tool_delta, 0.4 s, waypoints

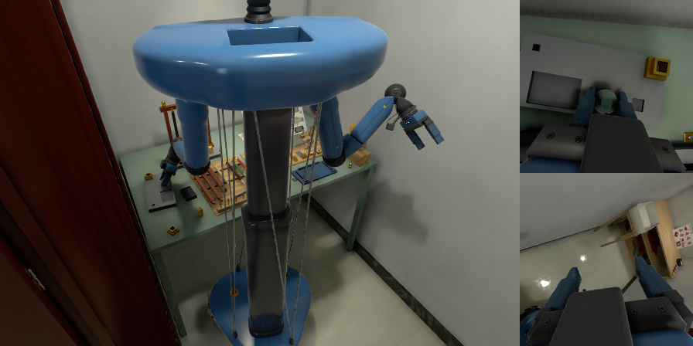R 629 629 992, 55 64 -53, 14 -70 -70, 94. L -500 1003 1234, -47 87 -18, -35 0 94, 37. Base. Camera 1851, -1 61 79, 100 1 0

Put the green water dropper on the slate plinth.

R500500500 L497500506499500500490 B500500500
